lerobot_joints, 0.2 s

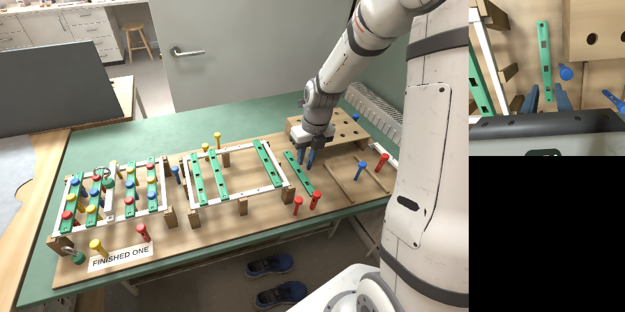R joints 27 26 120 0 34 -14, 459 -206 99, 0 0 -100, -23 -97 0, 28. Torso joints 543. Base. Camera 104 221 632, 63 -33 -70, -49 -87 -3
{"j1.pos": 27.3, "j2.pos": 26.1, "j3.pos": 119.6, "j4.pos": -0.1, "j5.pos": 34.4, "j6.pos": -13.9, "grip.pos": 26, "t1.pos": 543.4, "forward.pos": 0.0, "left.pos": 0.0, "turn_left.pos": 0.0}

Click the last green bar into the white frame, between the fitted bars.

{"j1.pos": 27.3, "j2.pos": 31.3, "j3.pos": 120.4, "j4.pos": -0.1, "j5.pos": 28.4, "j6.pos": -13.9, "grip.pos": 26, "t1.pos": 543.4, "forward.pos": 0.1, "left.pos": 0.0, "turn_left.pos": 0.0}
